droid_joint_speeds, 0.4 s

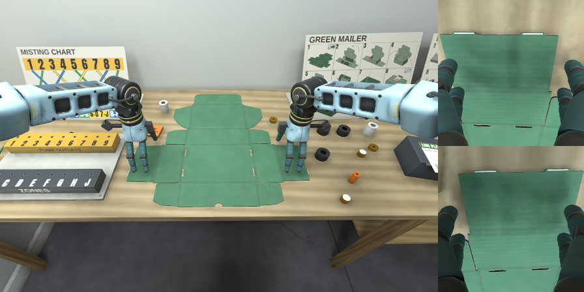R joints 98 28 -125 66 -68 67 31, 572 -223 34, -4 0 -100, -100 0 4, 112, tips 19 -66 131, 19 66 131, -19 66 131, -19 -66 131. L joints 98 31 -124 67 -70 68 30, 572 237 36, -3 0 -100, 100 0 -3, 112, tips 19 66 131, 19 -66 131, -19 -66 131, -19 66 131. Torso joints 713. Base. Head 0 48. Camera 134 0 561, 66 0 -75, 0 -100 0

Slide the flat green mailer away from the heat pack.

[-0.06, -0.02, 0.00, -0.06, -0.01, -0.03, -0.02, 0.00, 0.000, 0.000, 0.000, 0.000, 0.000, 0.000, 0.000, 0.000, 0.000, 0.000, 0.000, 0.000, -0.06, -0.04, 0.00, -0.07, 0.00, -0.03, -0.02, 0.00, 0.000, 0.000, 0.000, 0.000, 0.000, 0.000, 0.000, 0.000, 0.000, 0.000, 0.000, 0.000, 0.000, 0.000, 0.000, 0.000, 0.00, 0.00]
